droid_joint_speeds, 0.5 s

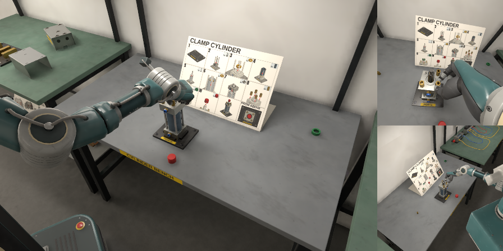R joints 49 34 -57 68 77 -42 11, 659 -96 198, -11 44 -89, 97 25 0, 2, tips 15 33 124, 16 56 125, 7 45 62, -10 43 56, -22 42 51. Torso joints 899. Base. Camera 382 -809 771, 31 67 -67, 89 -46 -6

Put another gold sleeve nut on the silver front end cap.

[-0.03, 0.01, 0.00, 0.06, -0.19, 0.04, 0.25, 1.00, 0.000, 0.000, 0.000, 0.000, 0.000, 0.000, 0.000, 0.000, 0.000, 0.000, 0.000, 0.000, 0.000, 0.000, 0.000, 0.000, 0.000, 0.000, 0.000]
